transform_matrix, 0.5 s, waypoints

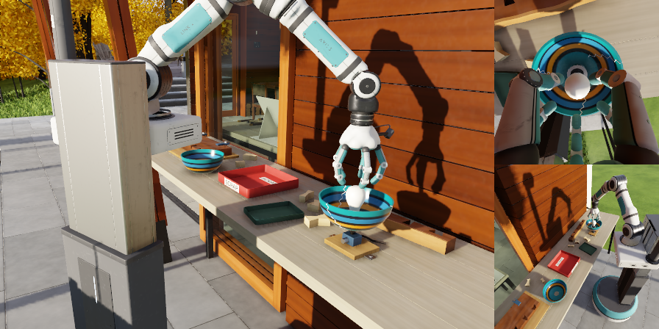R 337 -516 211, 0 0 -100, -100 -8 0, 74, tips 0 -45 146, 43 -14 147, 26 36 147, -26 36 147, -43 -14 146. Base. Camera -669 -878 547, 78 57 -28, 59 -81 1
matrix: 0.082 -0.997 -0.001 0.337 -0.997 -0.082 0.002 -0.516 -0.002 0.001 -1.000 0.211; gripper: 0.074; thumb: 0.000 -0.045 0.146; index: 0.043 -0.014 0.147; middle: 0.026 0.036 0.147; ring: -0.026 0.036 0.147; little: -0.043 -0.014 0.146
base: 0.000 0.000 0.000

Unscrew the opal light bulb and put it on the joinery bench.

matrix: -0.705 -0.709 0.000 0.337 -0.709 0.705 -0.002 -0.517 0.002 -0.001 -1.000 0.180; gripper: 0.075; thumb: 0.000 -0.045 0.147; middle: 0.027 0.037 0.147; ring: -0.027 0.037 0.147; little: -0.043 -0.014 0.147
